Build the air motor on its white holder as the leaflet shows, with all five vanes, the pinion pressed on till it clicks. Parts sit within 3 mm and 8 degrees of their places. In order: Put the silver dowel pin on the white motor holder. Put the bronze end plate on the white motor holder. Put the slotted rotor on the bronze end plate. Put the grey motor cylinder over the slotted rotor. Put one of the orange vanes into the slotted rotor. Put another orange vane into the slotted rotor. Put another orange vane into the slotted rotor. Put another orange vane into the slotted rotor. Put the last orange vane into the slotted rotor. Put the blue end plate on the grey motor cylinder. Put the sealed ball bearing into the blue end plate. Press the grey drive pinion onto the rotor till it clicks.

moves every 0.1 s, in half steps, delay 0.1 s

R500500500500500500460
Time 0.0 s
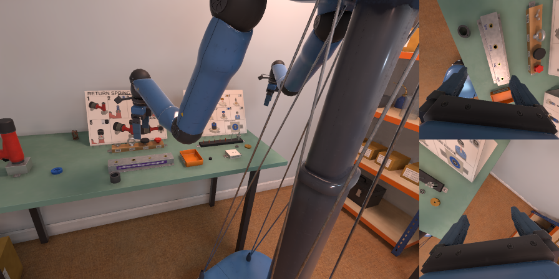C526 R600596598495599513538490592094e600549512 L433604468495600506507495600094e487569407

R493500493502502502460
R482504482502504502460
R467510465505508506500
R449516448509514509460
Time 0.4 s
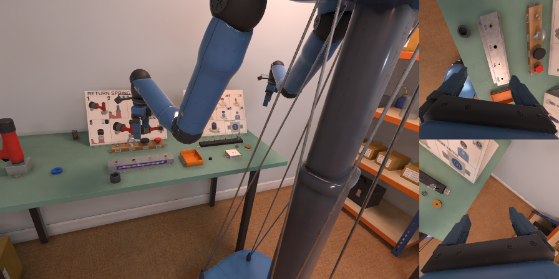C526 R598597596494599514540490591079e599552509 L433604468495600506507495600094e487569407

R436524431511518511460
R425528422511518515460
R420534419510516517473
R420540419508516517500
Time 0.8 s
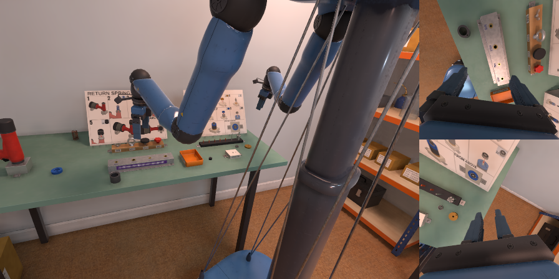C526 R583602580487596524553487584021e595565492 L433604468495600506507495600094e487569407

R423544421508514519500
R425546420506512522500
R427546424504510522500
R434546432502508520500
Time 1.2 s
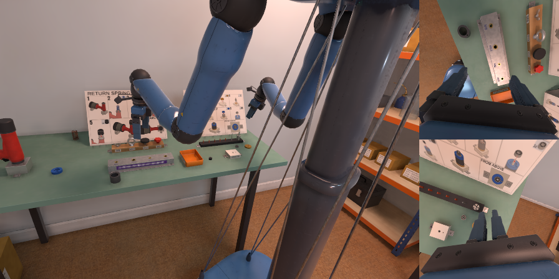C526 R565612563476592531563491577016e593574470 L433604468495600506507495600094e487569407

R445542443502506518500
R456534454501504516500
R469524469499502510500
R482514482499502506500
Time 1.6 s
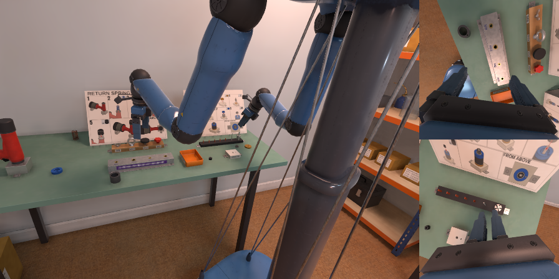C526 R554621551466588533567498574016e594577455 L433604468495600506507495600094e487569407

R489508491
R495504494500500502500
hold
R500500498
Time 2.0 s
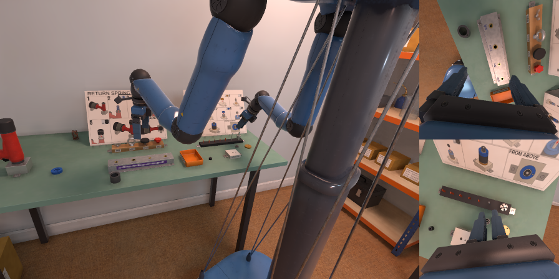C526 R552622549464587533568500574016e594577453 L433604468495600506507495600094e487569407

hold
hold
hold
R493510509
R484524518
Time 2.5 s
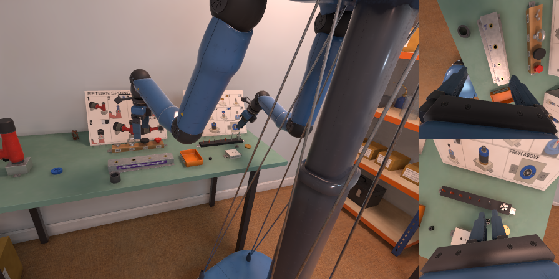C526 R551623549464587533568500574016e594577453 L433604468495600506507495600094e487569407

R472538527
R467546533
R474548526
R485544513
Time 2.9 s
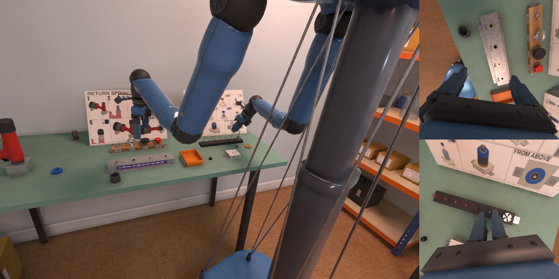C526 R545632555464587533568500574016e592576459 L433604468495600506507495600094e487569407

R494532505
R498520502
R500510500
R500504500
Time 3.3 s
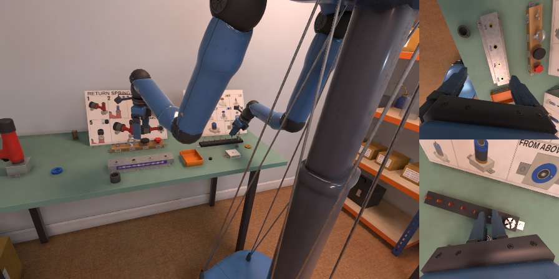C526 R544638556464587533568500574016e591575462 L433604468495600506507495600094e487569407

hold
hold
R500500500500500500484
hold
hold
